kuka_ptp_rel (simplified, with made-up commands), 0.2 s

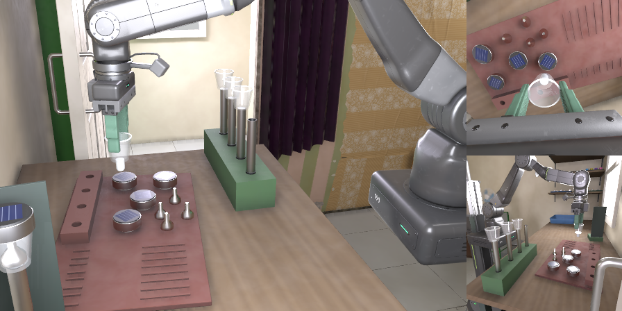R joints -1 53 51 0 75 13, 715 -57 193, 1 0 -100, 21 98 0, 47. Torso joints 455. Camera 628 818 527, -14 -91 -39, -99 14 1

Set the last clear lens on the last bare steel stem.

PTP_REL {A1 1.21, A2 -5.88, A3 7.95, A4 0.00, A5 -2.06, A6 -1.21}
GRIP(35.4)
